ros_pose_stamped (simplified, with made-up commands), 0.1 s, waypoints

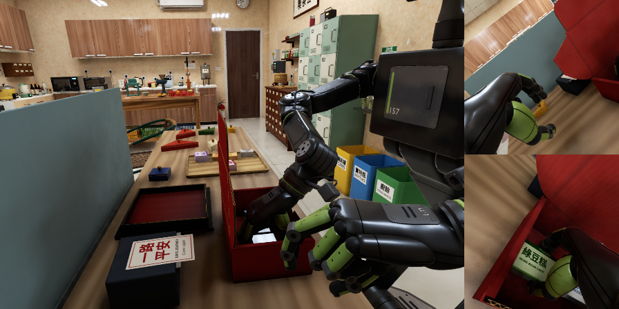R 536 125 818, 0 0 -100, 99 -11 0, 50, tips 16 13 124, 24 78 125, 6 78 125, -10 43 56, -22 42 51. L 553 347 958, 46 -26 -85, -75 39 -53, 46, tips 15 -16 124, 24 -77 125, 7 -78 125, -10 -40 66, -21 -39 60. Base. Camera 698 572 1187, -20 -93 -31, -98 22 -3
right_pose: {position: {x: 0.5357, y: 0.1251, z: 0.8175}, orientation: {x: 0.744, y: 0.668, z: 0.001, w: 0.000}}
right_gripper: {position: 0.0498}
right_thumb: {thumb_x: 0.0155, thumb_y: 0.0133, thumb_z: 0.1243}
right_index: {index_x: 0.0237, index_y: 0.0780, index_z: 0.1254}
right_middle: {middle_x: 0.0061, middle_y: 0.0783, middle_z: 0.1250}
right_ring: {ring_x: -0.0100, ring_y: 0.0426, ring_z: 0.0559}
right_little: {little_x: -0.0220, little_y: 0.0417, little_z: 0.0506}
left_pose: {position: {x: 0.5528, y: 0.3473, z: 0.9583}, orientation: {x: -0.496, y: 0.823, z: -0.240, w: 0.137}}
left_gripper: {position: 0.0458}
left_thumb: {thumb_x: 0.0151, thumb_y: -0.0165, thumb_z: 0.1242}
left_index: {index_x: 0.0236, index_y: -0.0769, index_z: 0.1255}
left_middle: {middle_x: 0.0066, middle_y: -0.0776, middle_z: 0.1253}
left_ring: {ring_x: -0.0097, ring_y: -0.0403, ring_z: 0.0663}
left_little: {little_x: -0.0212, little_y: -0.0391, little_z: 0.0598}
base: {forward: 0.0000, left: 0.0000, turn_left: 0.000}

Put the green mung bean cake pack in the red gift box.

right_pose: {position: {x: 0.5358, y: 0.1249, z: 0.8174}, orientation: {x: 0.744, y: 0.668, z: 0.001, w: 0.000}}
right_gripper: {position: 0.0576}
right_thumb: {thumb_x: 0.0154, thumb_y: 0.0085, thumb_z: 0.1244}
right_index: {index_x: 0.0238, index_y: 0.0825, index_z: 0.1258}
right_middle: {middle_x: 0.0061, middle_y: 0.0827, middle_z: 0.1253}
right_ring: {ring_x: -0.0095, ring_y: 0.0414, ring_z: 0.0571}
right_little: {little_x: -0.0214, little_y: 0.0418, little_z: 0.0513}
left_pose: {position: {x: 0.5530, y: 0.3468, z: 0.9583}, orientation: {x: -0.496, y: 0.823, z: -0.238, w: 0.139}}
left_gripper: {position: 0.0457}
left_thumb: {thumb_x: 0.0152, thumb_y: -0.0160, thumb_z: 0.1243}
left_index: {index_x: 0.0237, index_y: -0.0774, index_z: 0.1256}
left_middle: {middle_x: 0.0068, middle_y: -0.0777, middle_z: 0.1254}
left_ring: {ring_x: -0.0098, ring_y: -0.0406, ring_z: 0.0662}
left_little: {little_x: -0.0215, little_y: -0.0386, little_z: 0.0593}
base: {forward: -0.0002, left: 0.0007, turn_left: 0.000}
